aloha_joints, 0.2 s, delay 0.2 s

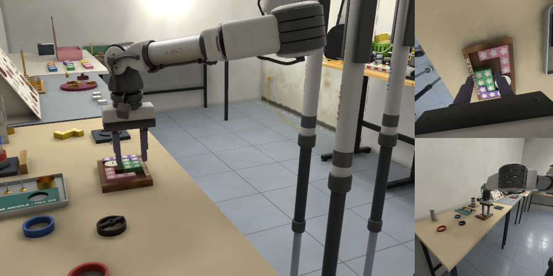R joints -86 95 99 114 89 79 45, 632 219 48, 0 0 -100, 96 29 0, 47. Torso joints 630. Base. Camera 483 1067 392, -3 -94 -33, -100 3 -1
[-1.493, 1.660, 1.733, 1.996, 1.559, 1.383, 0.781, 0.43, 0.630, 0.000, 0.000, 0.000]

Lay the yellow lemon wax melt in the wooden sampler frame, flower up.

[-1.324, 1.684, 1.681, 1.928, 1.505, 1.424, 0.815, 0.52, 0.630, 0.000, 0.000, 0.000]
